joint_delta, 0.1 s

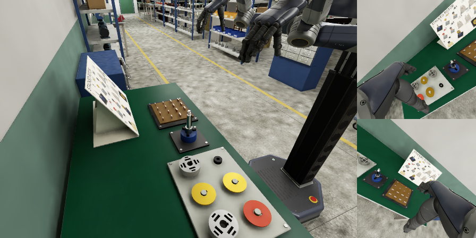R joints 57 97 -51 89 76 -97 29, 520 -295 412, 0 0 -100, 100 0 0, 96, tips 15 -12 123, 21 106 124, 4 106 125, -13 107 122, -28 104 102. L joints -44 97 52 77 -68 -97 -27, 580 128 417, 0 0 -100, -100 0 0, 96, tips 15 12 123, 21 -106 124, 4 -106 125, -13 -107 122, -28 -104 102. Torso joints 605. Base. Camera 957 556 564, -24 -78 -58, -95 30 -1

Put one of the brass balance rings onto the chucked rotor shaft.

R501501501501501499501500 L499501499502499499499500 B543483505
